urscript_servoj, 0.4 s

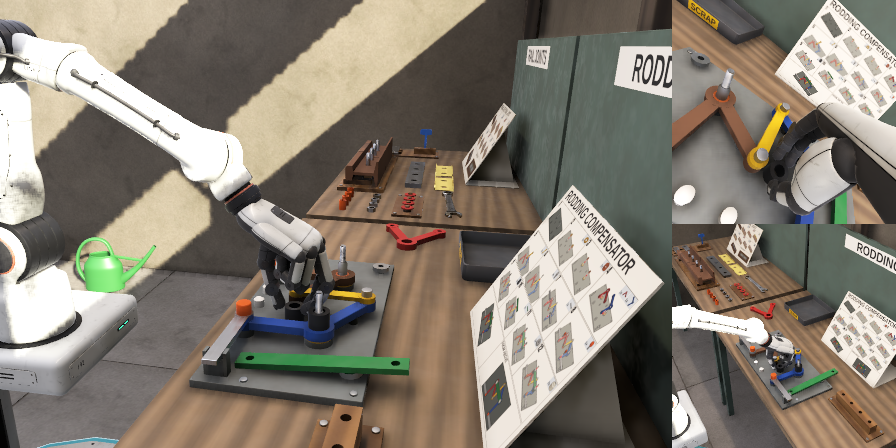R joints 5 -2 121 -3 28 -13, 598 -18 902, 0 0 -100, 100 -4 0, 31, tips 21 39 177, 34 91 178, 8 91 178, -14 61 79, -31 60 72. Torso joints 378. Base. Camera 796 -900 1341, -13 94 -31, 99 15 2
servoj([0.0846, -0.0428, 2.1074, -0.0578, 0.4973, -0.2249])
rq_move(198)
set_thumb([0.021, 0.039, 0.177])
set_index([0.034, 0.091, 0.178])
set_middle([0.008, 0.091, 0.178])
set_ring([-0.014, 0.061, 0.079])
set_little([-0.031, 0.060, 0.072])
set_torso([0.378])
set_base([0.000, 0.000, 0.0000])

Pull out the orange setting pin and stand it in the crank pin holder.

servoj([0.0402, -0.1160, 2.0485, -0.1638, 0.6515, -0.1710])
rq_move(185)
set_thumb([0.021, 0.036, 0.177])
set_index([0.034, 0.095, 0.178])
set_middle([0.008, 0.095, 0.178])
set_ring([-0.014, 0.058, 0.088])
set_little([-0.030, 0.057, 0.079])
set_base([0.000, 0.000, -0.0001])
